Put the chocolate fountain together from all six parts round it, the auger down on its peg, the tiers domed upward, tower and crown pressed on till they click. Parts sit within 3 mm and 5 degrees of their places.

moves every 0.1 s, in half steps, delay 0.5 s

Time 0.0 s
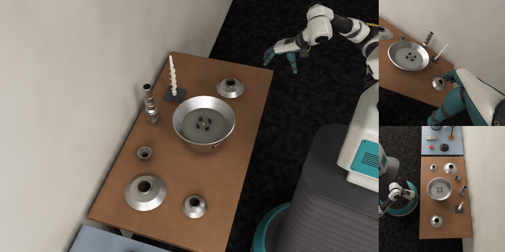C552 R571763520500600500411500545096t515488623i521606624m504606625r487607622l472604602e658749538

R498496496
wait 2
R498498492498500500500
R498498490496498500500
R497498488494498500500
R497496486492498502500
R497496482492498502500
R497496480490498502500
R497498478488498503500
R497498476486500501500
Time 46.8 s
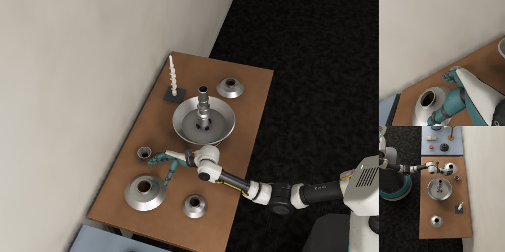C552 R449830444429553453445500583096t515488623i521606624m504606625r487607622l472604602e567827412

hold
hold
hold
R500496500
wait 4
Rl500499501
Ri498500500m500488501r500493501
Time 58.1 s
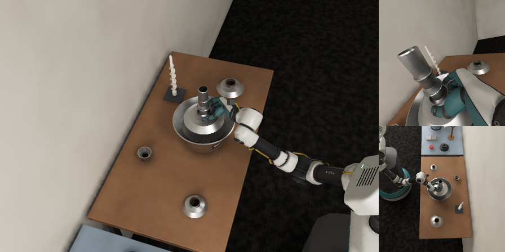C552 R499806502415553506506500600041t516508625i515583625m506545563r490543556l478541551e594831444

Rr500500502
Rl500500502
Rr500500502l500500502
R504494498r500500502
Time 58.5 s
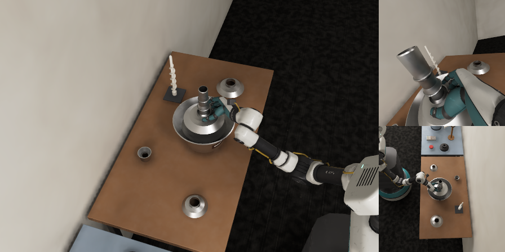C552 R499806502415553506506500600045t516505625i515587625m506543571r490541562l478540555e594831444

R524488497
R548480494l500500501
R564474495r500499501
R570474499500502500500i500499500l501499501
R573476511498510500500t500505500i500494500m500500499r500500499l501499500
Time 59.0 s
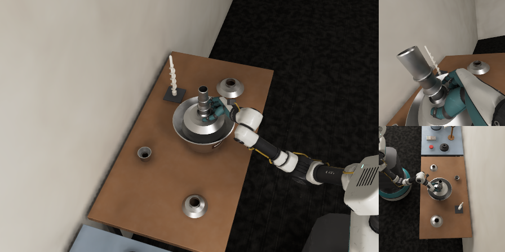C552 R499805502415553506506500600045t515506625i515587625m506543574r490541565l478540558e594831445

R571478529498518500500t500500499i500501500m500500501r499500500l501500500
R561486555500526500500i500502500m500500501r499500500
R550498576500530498500t500498500m500500501r500500501
R534508587500530498500
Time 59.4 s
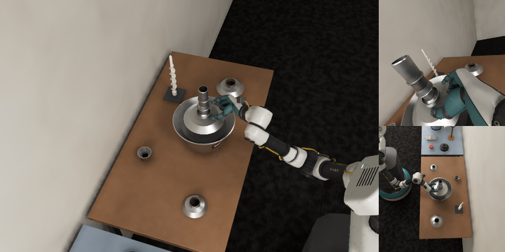C552 R511802502415553506507500600045t515506625i515587625m506543574r490540566l478540559e607830453

R524516591502528500500
R520522593502528500500
R520526593500526500500
R520532589500522500500
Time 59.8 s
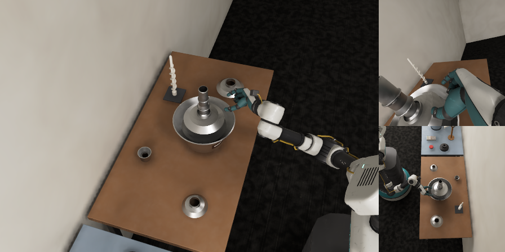C552 R525800514418553521525501597044t515506624i515587626m506543575r490540566l479539559e621823463

R520538589502518500500
R526544585502514500500
R530548579500508500500
R539554572
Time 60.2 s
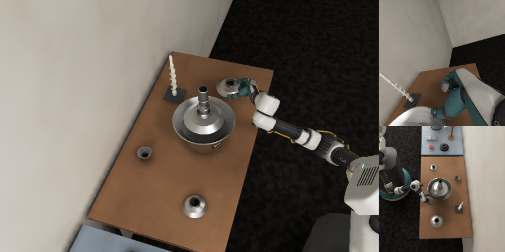C552 R529805535424553537544500590044t515506625i515588626m506543575r490540566l479539559e618821464

R547556564500498500500
R546552546502494500500
R537542530502494502500
R523532515500496502500
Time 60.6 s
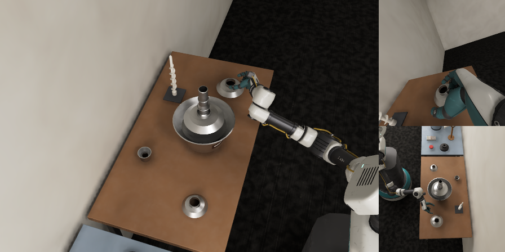C552 R535815554428553544553500585044t515506625i515588626m506543575r490540566l479539559e616819465

R508520508
R500508502
R500500498
hold
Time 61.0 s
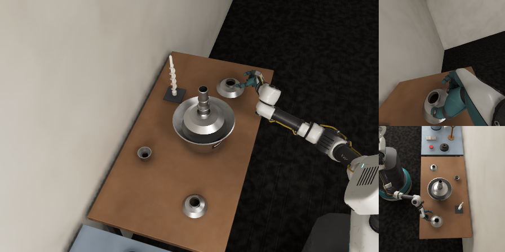C552 R544827565426553542550500587044t515506625i515588626m506543575r490540566l479539559e623817467

hold
hold
hold
R488506507
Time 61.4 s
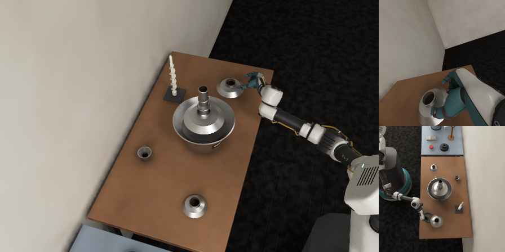C552 R545830567426553542549501587044t515506625i515588626m506543575r490540566l479539559e623818467

R475516515502500498500
R467522518
R467522518
R467520518
R471518513t500504500i500495500
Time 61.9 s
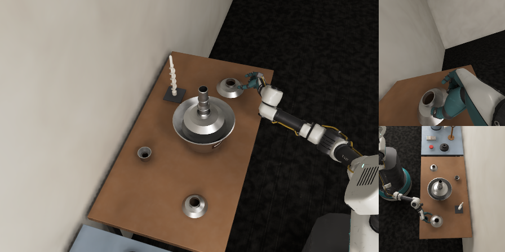C552 R544831568426553542549500587044t515506625i515588626m506543575r490540566l479539559e621818466

R478514509
R486510505t500504500
R492502500t500503500i500495500
Rt500503500i500495500
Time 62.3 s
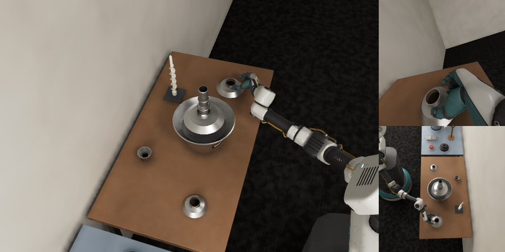C552 R536837572426553542549499587044t515506625i515588626m506543575r490540566l479539559e605817463

Rt500503500i500495500
Rt500503500i499495500
Rt501503500i500495500
Rt500499500i500499500
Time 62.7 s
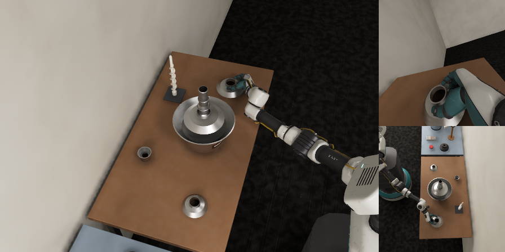C552 R532840574426553542549499587038t515510625i515582626m506543575r490540566l479539559e596813463

Rt501506499i501494499m500500499r500500499
Rt500513499i501488498m500500497r500500497l500500498
Rt501518498i502483497
Rm500500497r500500497l501500497
Rt501519497i502481496m500500497r500500497
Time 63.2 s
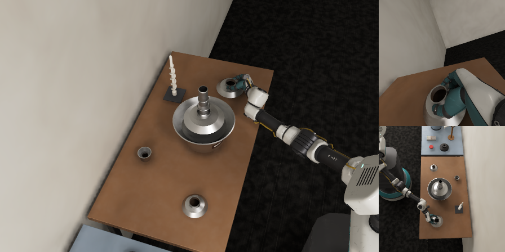C552 R532840575427553542549499587032t515513624i515576625m506543574r490540566l479539559e595813463

Rm500500497r500500497l501500498
Rm500500497r500500497l500500498
Rm500500497r500500497l500500498
hold
Rt501518497m500500497r500501497l500501498
R504492494
R506490492m500500497l500501498
hold
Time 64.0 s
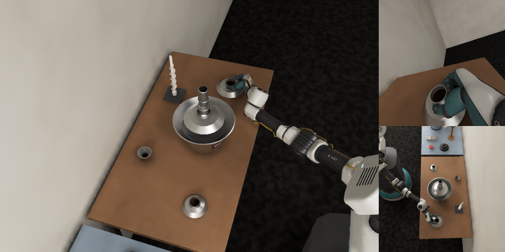C552 R532840575427553542549499587030t515514624i515576625m506544568r490540560l479540554e595813463

Rm500501498r499501499l500501499
hold
R502494496
R502482496m500501499r500502499
R502458494500498502500
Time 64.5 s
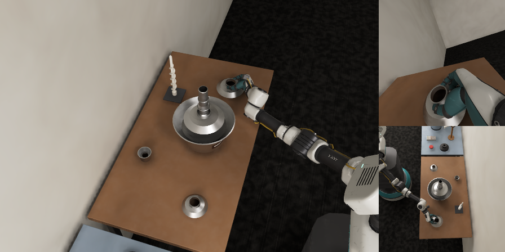C552 R532840574427553542549499587030t515514624i515576625m506544564r490541557l479541552e597814463

R499432488500496502500
R491412476498494500500
R485402469498494500500
R482398465500494500500
R480400461
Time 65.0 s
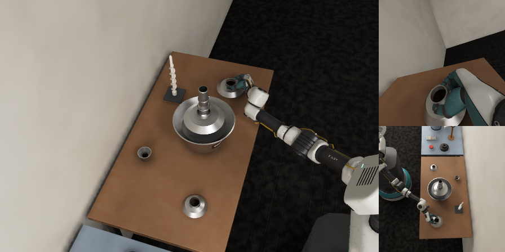C552 R532838574426553542549499587031t514514624i515576625m506545563r490542556l478542551e598814463

R478398459500496500500
R478402457500494500500
R476406453
R476408451500496500500
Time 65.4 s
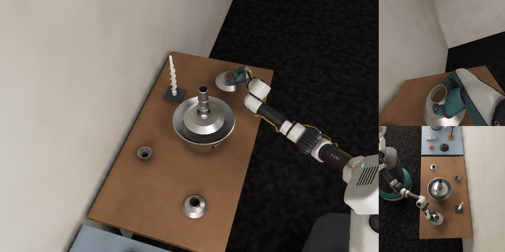C552 R529820569424553539546501589031t514514624i515576625m506545562r490543556l478542551e602813465

R476408447502494500500
R473410443502492500500
R473412441500492500500
R473416439500492500500
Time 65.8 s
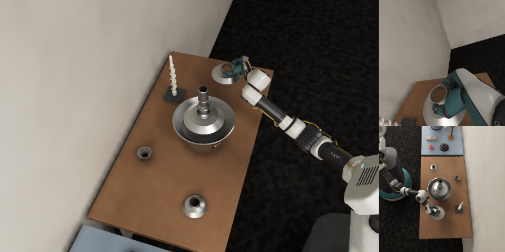C552 R524799561423553536543500590031t514514624i515576625m506545562r490543556l478542551e598809466

R471418433500492502500
R471426429500490502500
R470430425500488500500
R468438421500486500500
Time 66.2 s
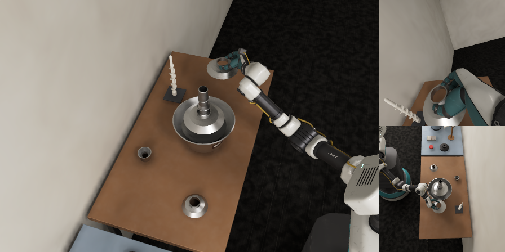C552 R518781549422553533539500592031t514514624i515576625m506545562r490543556l478542551e590805464

R466444413500484500500
R466458409500482500500
R468472407500480500500
R470494413500478500500
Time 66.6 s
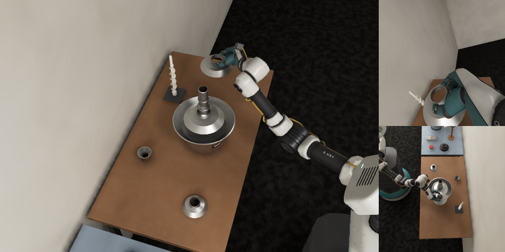C552 R511765535420553528533500595031t514514624i515576625m506545562r490543556l478542551e579799459

R477512427500478500500
R486530451500484500500
R495540476500490500500
R500540492
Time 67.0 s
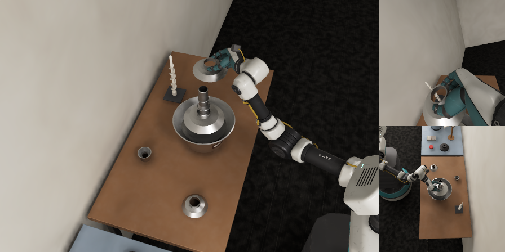C552 R504755516417553518521500598031t514514624i515576625m506545562r490543556l478542551e570797451

R502532498
R502518498
hold
hold
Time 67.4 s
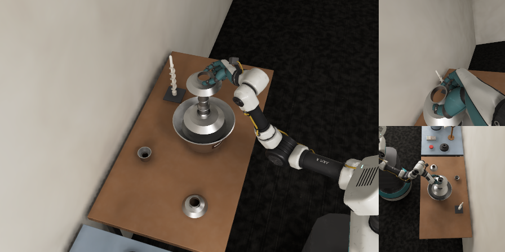C552 R499759502415553506508500600031t514514624i515576625m506545562r490543556l478542551e570804448

hold
hold
hold
hold
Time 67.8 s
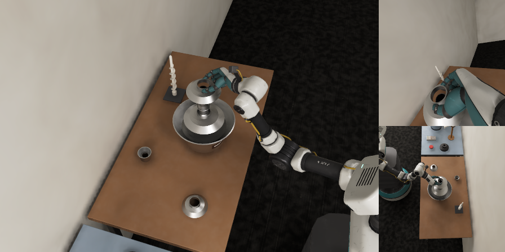C552 R499766503415553505507500600031t514514624i515576625m506545562r490543556l478542551e573809449

hold
R500496498
R500498498
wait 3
R502494496
R502494492
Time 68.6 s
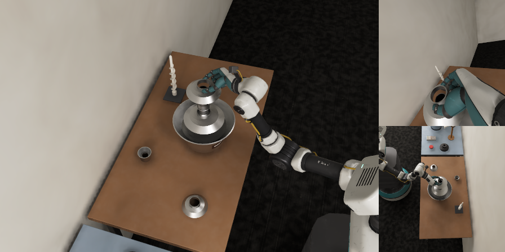C552 R498766503415553506507500600031t514514624i515576625m506545562r490543556l478542551e573808449

R502498490
R502502492
R502506496
R502506498
R502506498
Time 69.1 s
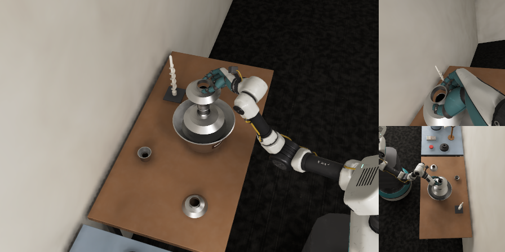C552 R498766503415553506507500600031t514514624i515576625m506545562r490543556l478542551e573809448

R502504498
R502506496
R502506496
R502504498
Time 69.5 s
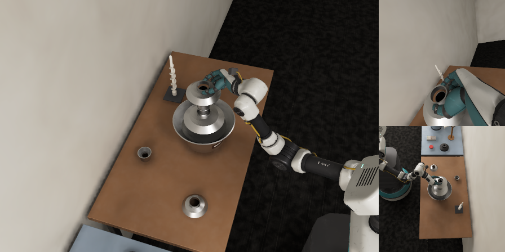C552 R498768502415553506507500600031t514514624i515576625m506545562r490543556l478542551e574810448

hold
hold
hold
R502512498
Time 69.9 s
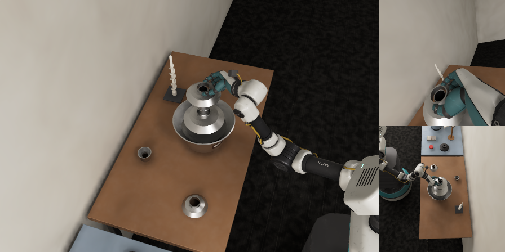C552 R498770502415553506507500600031t514514624i515576625m506545562r490543556l478542551e575812448

R502530498
R502540500
R504540498
R502540496
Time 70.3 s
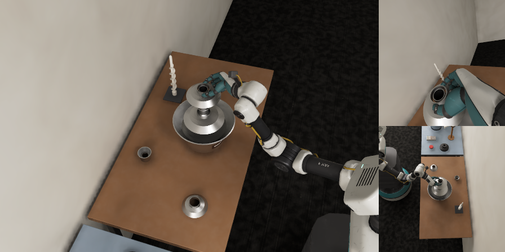C552 R498771502415553505507500600031t514514624i515576625m506545562r490543556l478542551e575812448

R502536496
R502540498
R502546498
R502540498
